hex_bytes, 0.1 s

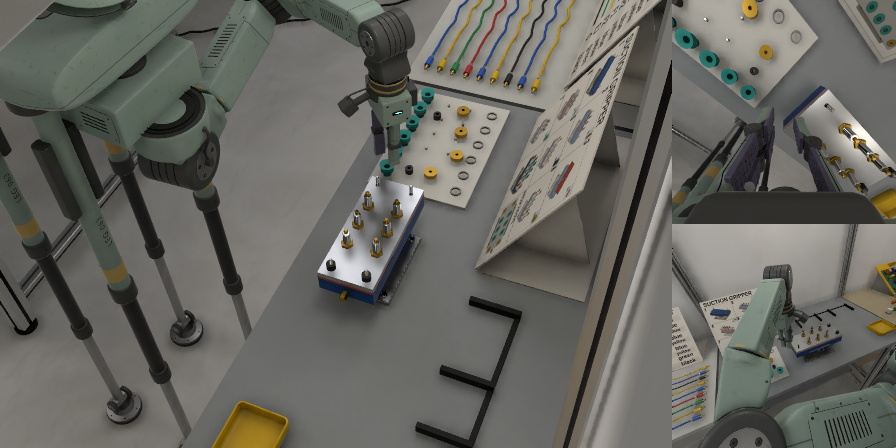R 17 1043 1076, 0 100 -1, 32 -1 -95, 25. Base. Camera 2029, -6 75 66, 100 8 0

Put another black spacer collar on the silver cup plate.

89C7688B78048037DECBB800800800
